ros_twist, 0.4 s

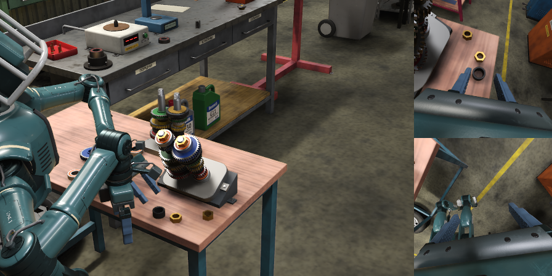R 279 -348 224, -1 0 -100, 0 -100 0, 110. L 411 -23 72, 44 -56 -70, -77 -63 2, 52. Base. Camera 150 -1395 985, 27 84 -46, 95 -32 -2

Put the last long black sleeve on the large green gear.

right_twist: {linear: {x: 0.000, y: 0.000, z: 0.000}, angular: {x: 0.00, y: 0.00, z: 0.00}}
right_gripper: {position: 0.110}
left_twist: {linear: {x: 0.003, y: 0.004, z: -0.006}, angular: {x: 0.00, y: 0.00, z: 0.00}}
left_gripper: {position: 0.052}
cmd_vel: {linear: {x: 0.000, y: 0.000}, angular: {z: 0.000}}
